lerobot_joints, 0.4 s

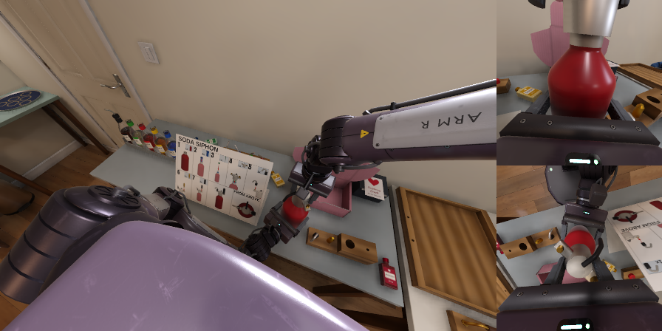R joints 136 -7 -139 106 -27 31 -159, 425 13 246, 0 0 -100, 2 100 0, 51. L joints 23 30 -101 97 71 -20 -150, 435 10 107, 94 -30 -17, -30 -95 0, 93. Torso joints 841. Base. Camera 121 38 725, 53 31 -79, 49 -87 0
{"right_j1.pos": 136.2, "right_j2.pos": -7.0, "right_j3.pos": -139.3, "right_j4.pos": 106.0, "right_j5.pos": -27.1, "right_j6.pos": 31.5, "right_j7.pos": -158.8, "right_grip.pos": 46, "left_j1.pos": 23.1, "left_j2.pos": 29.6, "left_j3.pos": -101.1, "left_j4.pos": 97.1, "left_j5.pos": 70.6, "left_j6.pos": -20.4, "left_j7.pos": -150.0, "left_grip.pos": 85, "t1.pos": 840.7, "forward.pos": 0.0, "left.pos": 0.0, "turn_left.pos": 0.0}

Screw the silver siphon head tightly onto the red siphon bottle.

{"right_j1.pos": 129.9, "right_j2.pos": -1.2, "right_j3.pos": -132.1, "right_j4.pos": 104.8, "right_j5.pos": -40.2, "right_j6.pos": 28.8, "right_j7.pos": -124.5, "right_grip.pos": 37, "left_j1.pos": 23.1, "left_j2.pos": 29.6, "left_j3.pos": -101.1, "left_j4.pos": 97.2, "left_j5.pos": 70.6, "left_j6.pos": -20.4, "left_j7.pos": -150.0, "left_grip.pos": 76, "t1.pos": 840.7, "forward.pos": 0.0, "left.pos": 0.1, "turn_left.pos": 0.0}
